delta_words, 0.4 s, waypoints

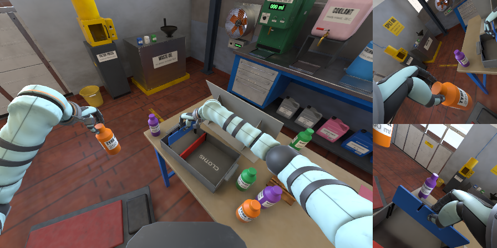R -16 525 468, -23 97 -10, -71 -10 70, 0, tips 12 33 103, 17 43 105, 2 44 105. L -309 371 334, 0 100 0, 9 0 -100, 21, tips 12 -23 105, 17 -58 106, 4 -55 105. Base. Head 0 45. Camera 1503, 0 72 69, 100 0 0

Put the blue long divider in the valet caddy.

R right 1 down 5t506533480i498476484m502488493 L up 1 tipaway 0 close 16t501481494i499517495m501504498 B500500500
